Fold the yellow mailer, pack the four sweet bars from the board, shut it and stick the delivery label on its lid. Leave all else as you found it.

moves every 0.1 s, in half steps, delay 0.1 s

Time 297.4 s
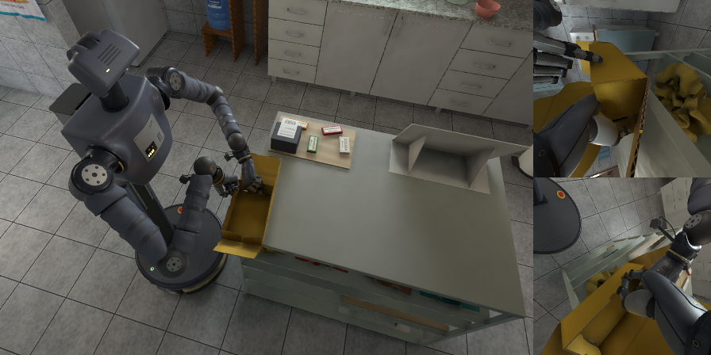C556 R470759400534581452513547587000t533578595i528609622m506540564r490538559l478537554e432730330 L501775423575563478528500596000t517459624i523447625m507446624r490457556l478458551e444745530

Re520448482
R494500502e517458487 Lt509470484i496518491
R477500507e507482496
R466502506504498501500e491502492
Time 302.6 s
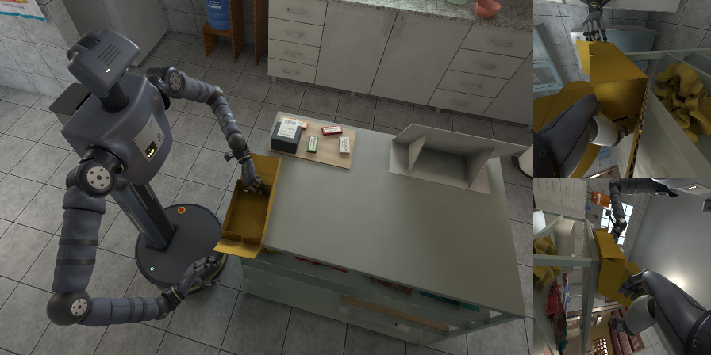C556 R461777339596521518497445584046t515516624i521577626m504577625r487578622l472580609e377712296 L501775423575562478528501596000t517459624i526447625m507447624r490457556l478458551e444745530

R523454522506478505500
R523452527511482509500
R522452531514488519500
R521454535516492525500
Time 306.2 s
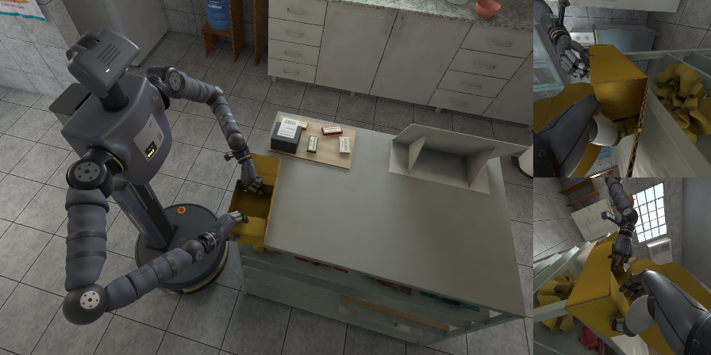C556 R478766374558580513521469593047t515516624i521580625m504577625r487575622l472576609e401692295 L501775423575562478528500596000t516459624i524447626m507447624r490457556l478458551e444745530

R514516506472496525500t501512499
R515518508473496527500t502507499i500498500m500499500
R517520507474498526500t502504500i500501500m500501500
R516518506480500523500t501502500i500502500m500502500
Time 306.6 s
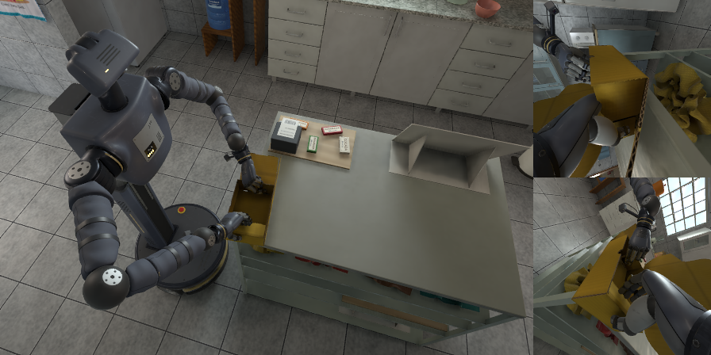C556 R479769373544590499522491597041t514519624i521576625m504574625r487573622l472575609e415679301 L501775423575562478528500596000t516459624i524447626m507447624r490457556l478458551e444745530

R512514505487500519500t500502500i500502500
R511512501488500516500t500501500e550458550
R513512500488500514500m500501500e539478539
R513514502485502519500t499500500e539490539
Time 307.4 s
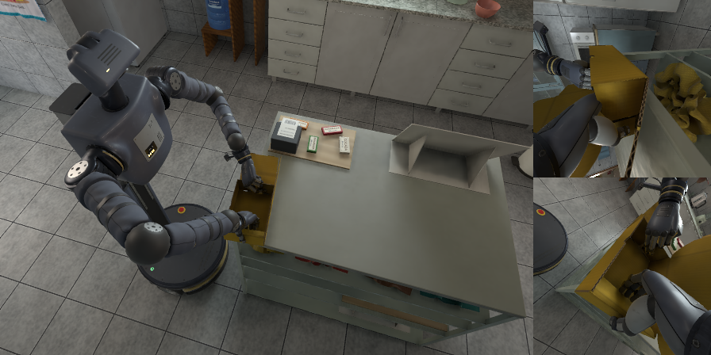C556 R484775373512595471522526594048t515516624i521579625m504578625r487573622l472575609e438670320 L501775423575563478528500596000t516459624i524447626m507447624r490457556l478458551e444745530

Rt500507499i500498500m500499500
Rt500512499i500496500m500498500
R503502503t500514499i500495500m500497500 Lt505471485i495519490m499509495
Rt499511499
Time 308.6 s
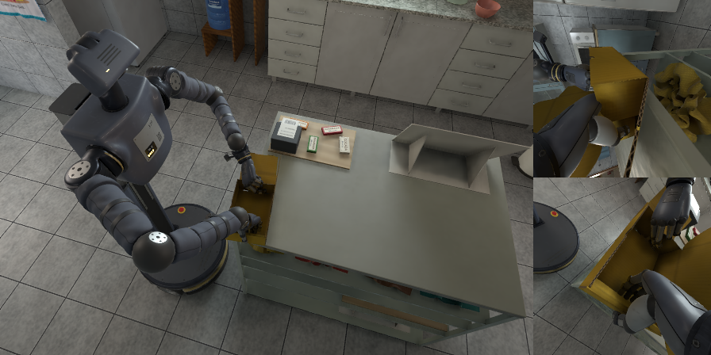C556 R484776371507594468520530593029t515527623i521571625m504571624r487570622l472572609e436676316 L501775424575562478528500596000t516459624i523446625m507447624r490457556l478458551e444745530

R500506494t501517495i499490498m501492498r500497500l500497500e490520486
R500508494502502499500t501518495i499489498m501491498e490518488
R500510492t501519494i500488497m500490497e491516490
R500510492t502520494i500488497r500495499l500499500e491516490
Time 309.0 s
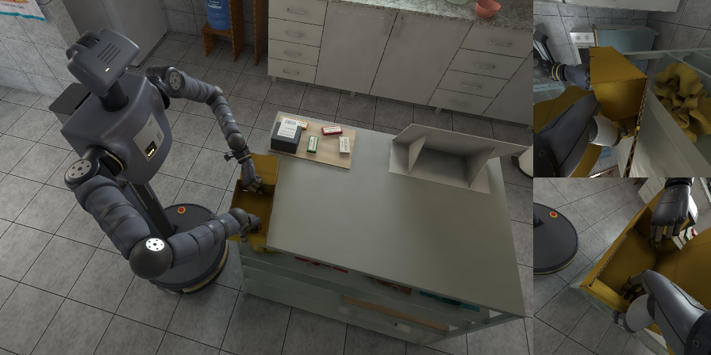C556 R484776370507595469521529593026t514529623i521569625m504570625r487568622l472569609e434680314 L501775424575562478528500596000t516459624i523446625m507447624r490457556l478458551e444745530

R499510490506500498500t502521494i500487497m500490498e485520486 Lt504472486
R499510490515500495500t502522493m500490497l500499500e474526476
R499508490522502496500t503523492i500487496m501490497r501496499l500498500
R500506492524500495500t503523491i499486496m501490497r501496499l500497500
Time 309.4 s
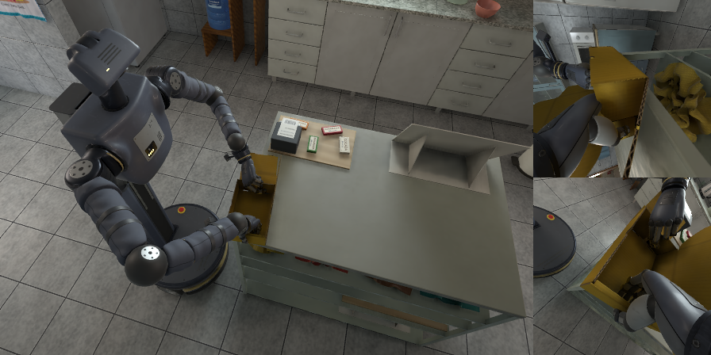C556 R484777370509596475521523595020t514532623i521566624m504567624r487565622l472568609e431683311 L501775424575562478528500596000t516459624i523447625m507447624r490457556l478458551e444745530

R498506494524500495500t503523492i499486496r500495499
R499504496525502494500m500492498l501498500
R499504498525502494500t503521492i500488496m500493498r500496499l501498500
R499504498525500493500t504521492m500493498r501495499l500497500
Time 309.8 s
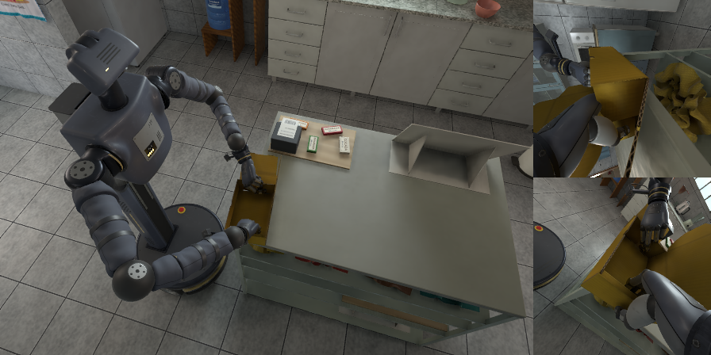C556 R484777369512599492522505597009t514537622i520560623m505561623r487562621l472565609e422691305 L501775423575562478528500596000t516459624i523446625m507447624r490457556l478458551e444744530

R500506500525500493500i500490497m500493498l500497500
R501506502525500494500t504520492r500497499l500497500
R501506502518500497500i499490497m500493498r500497499
hold
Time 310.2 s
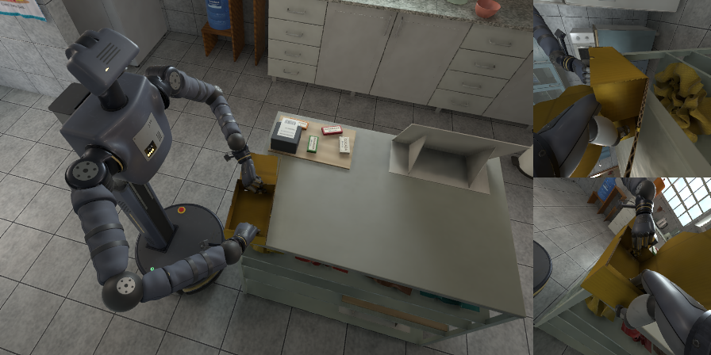C556 R484778368516598512521485596004t514539621i521558623m504559624r488561621l472563609e413701301 L501775423575562478528500596000t516459624i523446625m507447624r489457556l478458551e444744530

R501506504502502499500r500496499l501497499
Rm500494497
hold
R503504503496502493500t504515495i500494498m500496498l500498500
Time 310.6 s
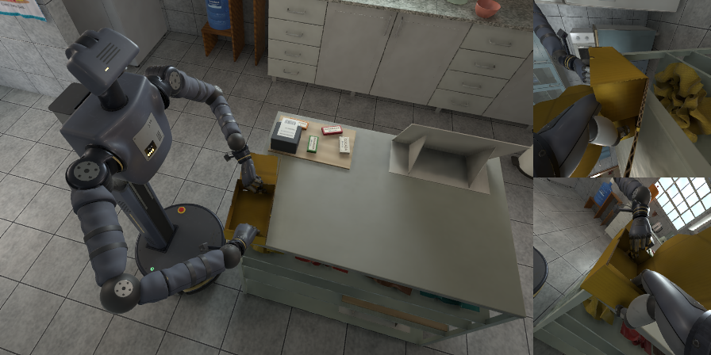C556 R484778368517598513521483596004t514539622i520557623m504559624r487560621l472563609e412702301 L501775423575562478528500596000t516459624i523446625m507447624r490457556l478458551e444744530

R505504503487504479500t504510497i501497499m500497499
R507502502483504470500t503507498i501498499m500498499e496476493
R511500501481504466500t502505499i500499500r500497499
R512500498485504469500t501504499i499500500m500499499e510460499
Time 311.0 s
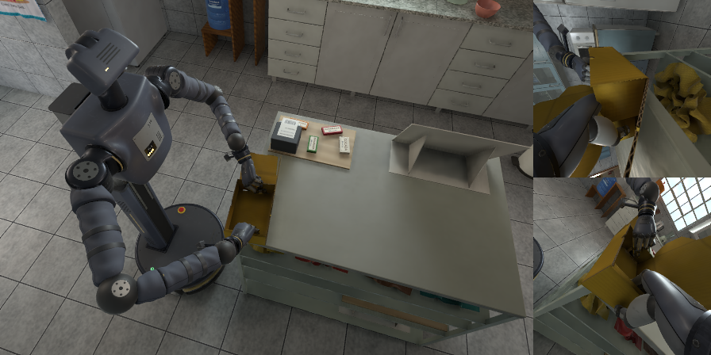C556 R485778368532595503520490597006t516538622i521558624m504559624r487560621l472562610e412697300 L501775424575562478528500596000t516459624i523446625m507447624r489457556l478458551e444745530

R508498498489504476500t500505499i500499500m500497499e513462502
R506496498492504481500t499504499e504482501
R504496499493502483500
R504500499490502480500t499504499i500499500
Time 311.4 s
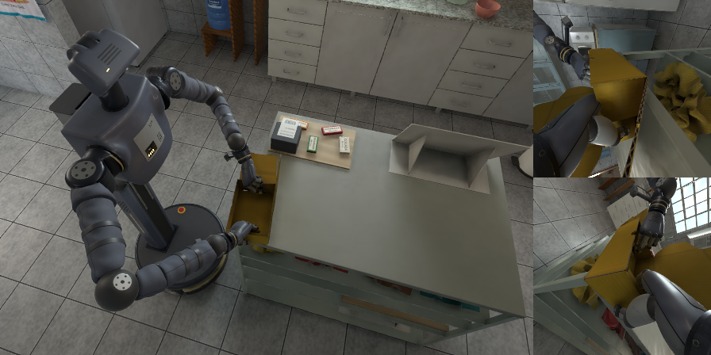C556 R486777368547588495520495598007t516537623i521558624m504559624r487561622l472562610e412693300 L501775424575562478528500596000t516459624i523446626m507447624r489457556l478458551e444745530

R506502498488502474500 Lt503472486i496519491
R507504496488504472500
R507508494491504476500
R505512494495502485500
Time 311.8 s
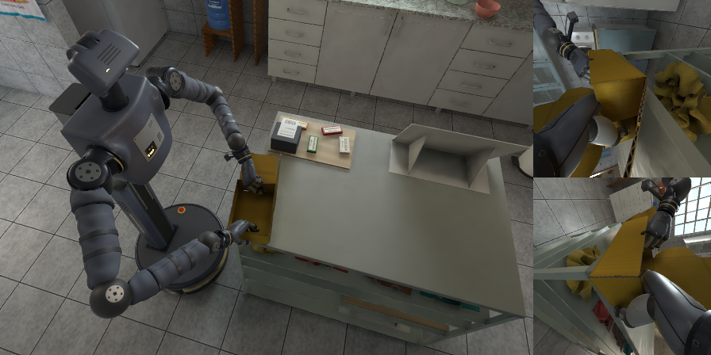C556 R488777368561578487522500598007t515537623i521559624m504559624r487560622l472561609e403708299 L501775424575562478528500596000t516459624i524446626m507448624r490457556l478458551e444745530

R505512494498500492500m500497499
R503516495t499504499l500499500
R503520495
R503524495m500498500
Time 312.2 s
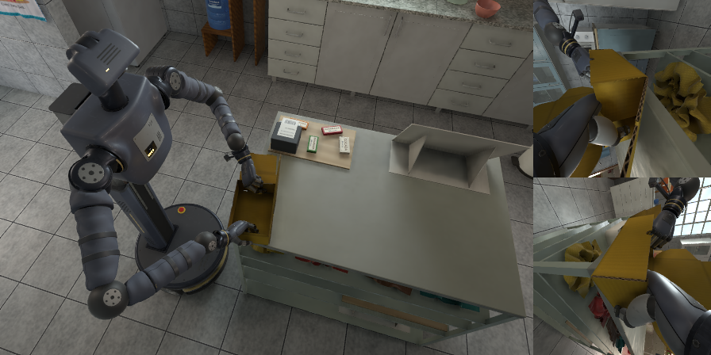C556 R488778368565575486522500598007t515537623i521559624m504559624r487560621l472561609e402710299 L501775424575562479527500596000t516459624i525446626m507447624r490457556l478458551e444745530

Rt501507498r501499500l500499500
hold
R502520493
Ri500499500l500499500
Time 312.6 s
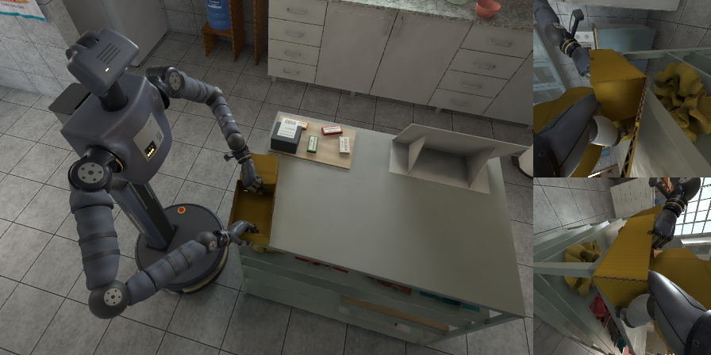C556 R488779368564576486522500597007t514537623i521558624m504559625r488560622l472560610e402710299 L501775424575562479527500596000t516459624i525446626m507447624r489457556l478458551e444745530

R501516496t502511496i500496499m500497499 L502508499t501484494i497510496m499505497
R499508498t503516494i499494498m500496498r500498499l500498499 L504502501t500498500i500501500m500501500
R500504500t503516494r500497499 L504500501t500501500i500499500m500499500
Rm501495498 Lt500502500i500498500m500497500
Ri500494498 Lt500503499i500496499m500496499
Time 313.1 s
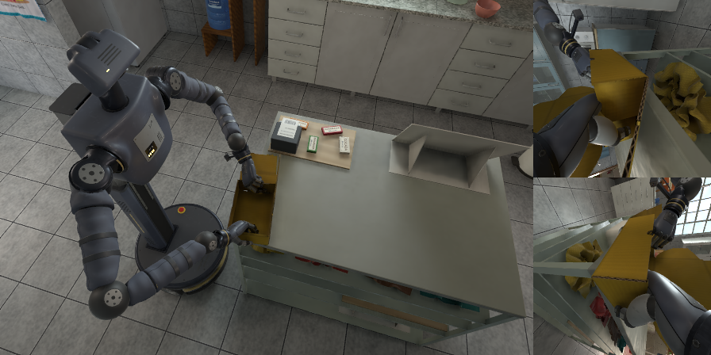C556 R488778368564576485523500597005t514538623i520557624m504559625r488560621l472559609e402710299 L501775424575562479528500596001t517461624i525444626m507446625r490457556l478458551e444745530

Lt499507500i500493499m500493500r500501502l500501501
Rl500499500 Lt499514500i499488500m500488501r500502504l500501504
Rt502516494 Lt499511500r501503505l500501503
Li499495500r500501506l501501505
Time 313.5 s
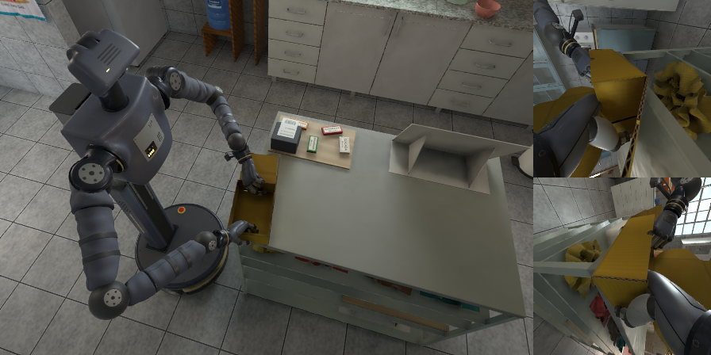C556 R488778368564575485522500597005t514538623i521557624m504559625r488560622l472560609e402710299 L501775424575562478528500596024t516473624i524433626m507434625r490459559l478460554e444745530

Lt499502500m499498500r500500504l501500503
Lm499499500r500500504l500500503
Ll500500502
Lr500500502
hold
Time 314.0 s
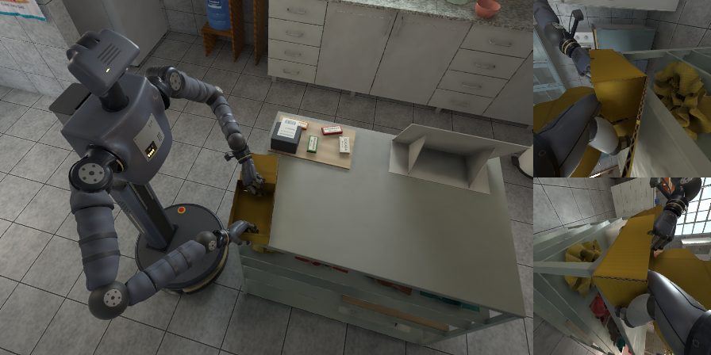C556 R488778368564575485522500597005t514538623i521557624m504559625r488560622l472560609e402710299 L501775424575562478528500596028t515475624i524432625m506432625r490459565l478460558e444745530

Lr500500501l501500501
hold
L502492499
L502466499l500501501
L502442499
L500434500
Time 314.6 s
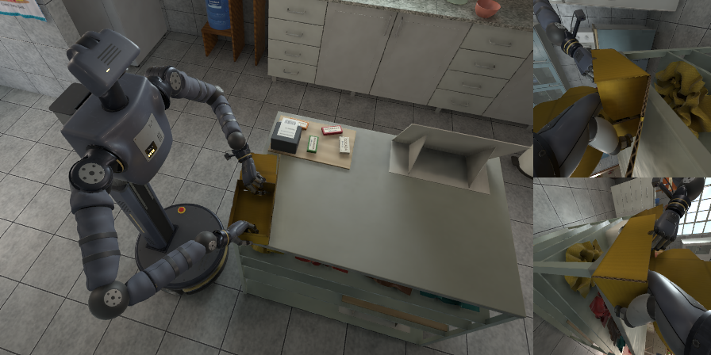C556 R488778368564575485522500597005t514538623i521557624m504559625r488560621l472559609e402710299 L501772424576562478528499596028t515475624i524432625m506432625r490460566l479460559e445744530

R497506505499502498500 L500434500
R489506514499508498500 L502436499
R483504522499514498500 L502450499
R480504525499516498500i500495498l501499500 L500474500
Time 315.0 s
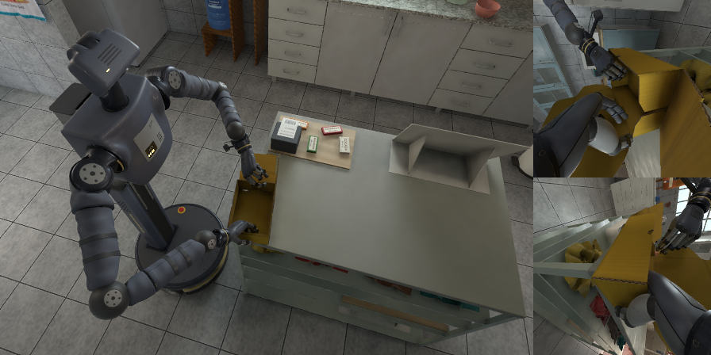C556 R487779369564575483525501597005t514538623i521557624m504559625r488560622l472559609e401713300 L502757424576562478528500596028t515475624i524432625m506432625r490460566l478461560e451740531

R482506524501514498500
R487510519501512498500 L500500500
R489512514499508498500
hold
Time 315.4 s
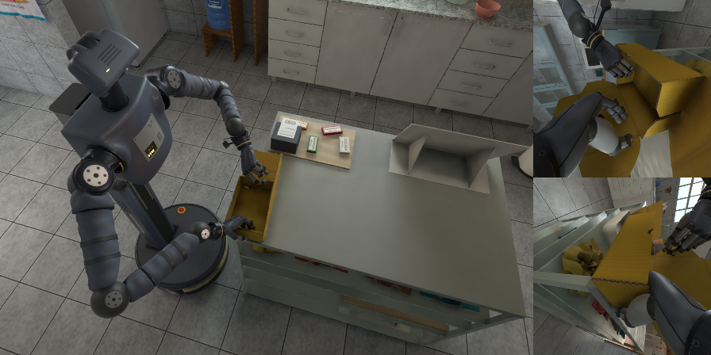C556 R484779373562574475536500593005t513538623i521557624m504559625r488560622l472560609e398722302 L501754424576562478528500596028t515475624i524432625m506432625r490460566l478461560e452739531

R495512506
hold
Ri500496499
Rt504517494
hold
L498498501
hold
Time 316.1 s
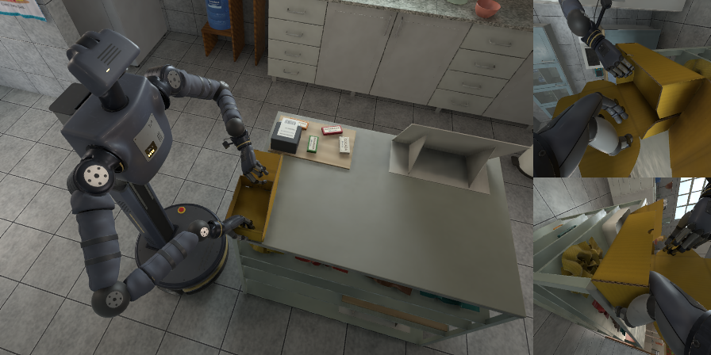C556 R484779373562575475537501593005t513537623i521557624m504559625r488560622l472560610e398722303 L501754424576562478528500596028t515475624i524432625m506432625r490460566l478461560e452739531

L498500501
hold
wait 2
Lt500502501i500497501m500499500
Lt500511502i500486503m500492502r500502507l501500502
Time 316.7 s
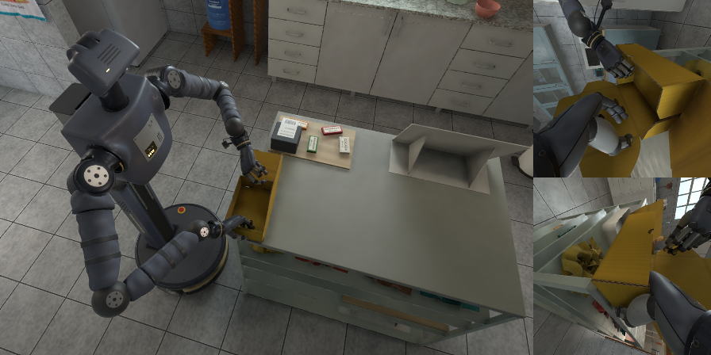C556 R484779373562574475537500593005t513537623i521557624m504559625r488560622l472560610e398722303 L501754424576562478528500596029t515475624i524431626m506432625r490460566l478461560e452739531

Lt500524502i499475502m499481503r499495532l502504516
Rt505517493 Lt501529500i497473499m498473502r497466552l498486541
Lt500526497i497477496m498472499r499442545l493452544
Lm499482497r499446522l492439526
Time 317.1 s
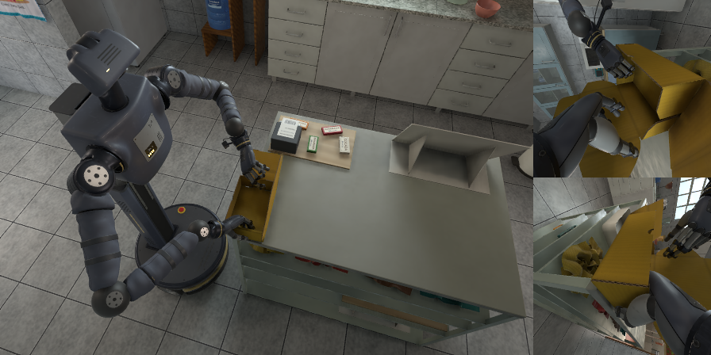C556 R484779373562574475537501593005t514537623i521557624m504559625r488560622l472560610e398722303 L501754424576562478528500596087t515505625i521401626m505404628r489430619l477447602e452739531

Lm499490497r498465503l495449500
Lr499484499l500479494
Lt500496501i500501501m500501500r500498499l500498499
L485502513487502500500t500486501i500510501m500510500r500510499l500511504
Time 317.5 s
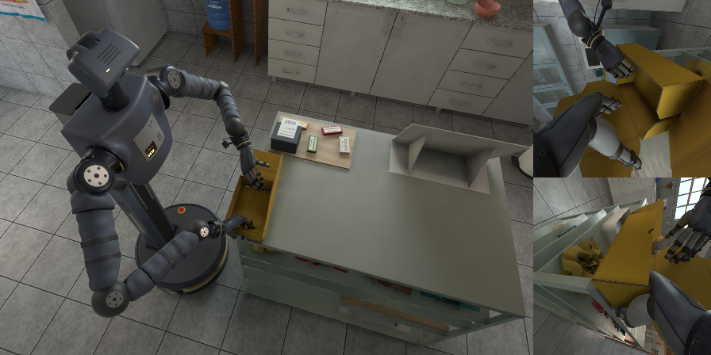C556 R484779373562574475537501593005t514537623i521557624m504559625r488560622l472560610e398722303 L501754424576562478528500596096t515511623i521395624m504395625r487396622l473401605e452739531

Rt505517494 L462504532470506498500t500485501i500513501m500512500l500511504
L441506549460506497500t500488500i500513500m500512500r500511500l500512502
L431506554458506498500t500489500i500511500m500512500r500512500l499508500
L427508551465504496500t500487500i500511500m500512500r500512500
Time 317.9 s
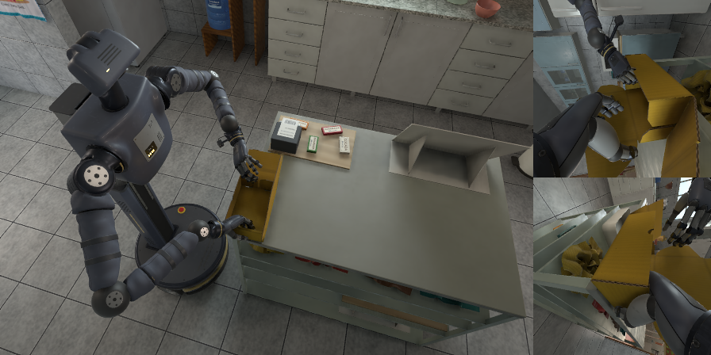C556 R484779373562574475537501593005t514537623i521557624m504558625r488560622l472560610e398722303 L489755432575552459532525591068t515494624i521412625m504410625r488411622l473418610e435731548

L430510546475500495500t500494500i500511500m500512500r500511500l500501499
Rt505518493 L438516545482496495500t500496500i500505500m500505500r500505500l500500499
L449526546486492494500t500497500i500504500m500505500r500503500
L460538549488490495500t500501500i500501500m500501500
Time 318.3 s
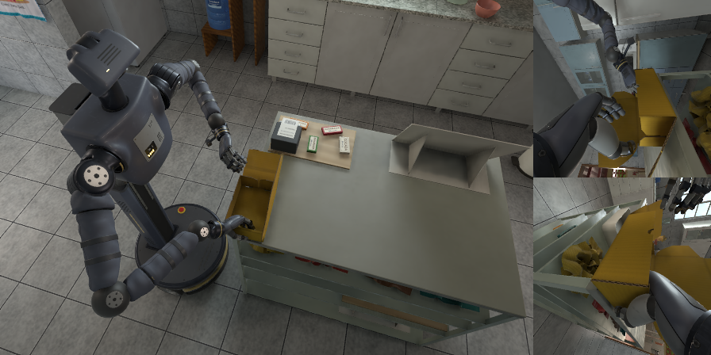C556 R484779373562574475537500593005t514537623i521557624m504559625r488560622l472560610e398722303 L477757441577543453533537587051t515486625i521421625m504420625r488421622l472420609e418727554

Rm499496499l500498499 L471550557490488495500t500494499i500505499m500503499r500501500
L483560561488486495500t500498500i500501500m500501500
L493572567484486496500t500493500i500503500m500502500
Rl501499500 L502578568480486496500t500501500i500499500m500500501
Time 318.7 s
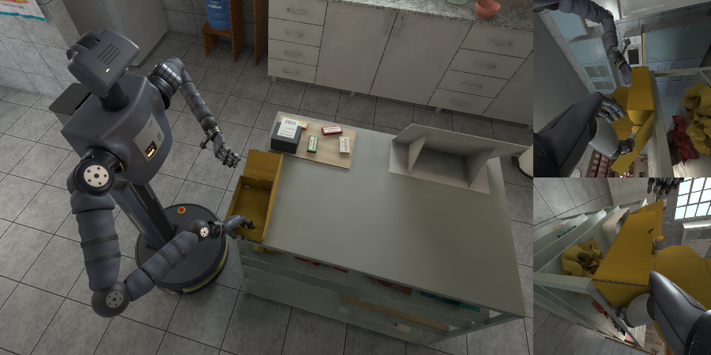C556 R484779373562574475537500593005t514537623i521557624m503559625r488560622l472560609e398722303 L471768454582536457526544586044t515483624i521424625m504423625r488422622l472420609e400725555

Rm501497498 L508580569478488496500
L510574562479490498500
L513560550481492499500
Rm500496499l500499500 L517542535485494500500
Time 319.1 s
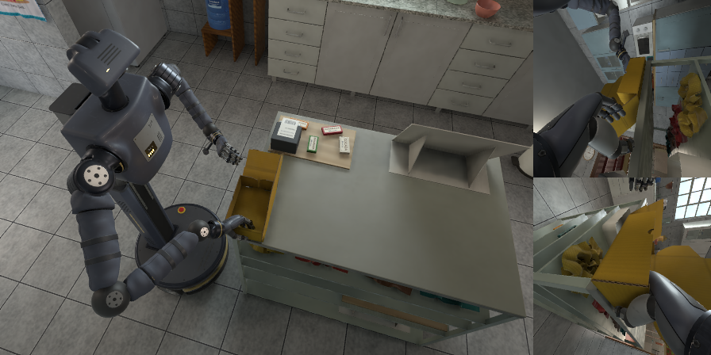C556 R484779373562574475537501593005t514537623i521557624m504559625r488560622l472560609e398722303 L473786469587526458520558579045t515484624i521423625m504423626r488422622l472420609e396732550

L524524516491496498500
L534510500
Rl500498499 L546500493
L553496488
